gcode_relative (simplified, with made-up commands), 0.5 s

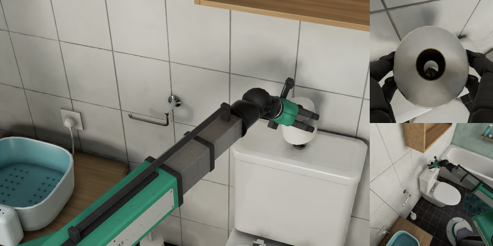R 838 362 913, 70 26 -66, 42 -90 8, 88, tips 18 -53 147, 18 51 147, -18 51 147, -18 -53 147. Camera 44 -753 2053, 28 70 -65, 91 -41 -4

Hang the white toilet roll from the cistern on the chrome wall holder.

G91 G1 X-65.3 Y48.1 Z26.5 A-15.3 B-11.6 C5.7 S71.9
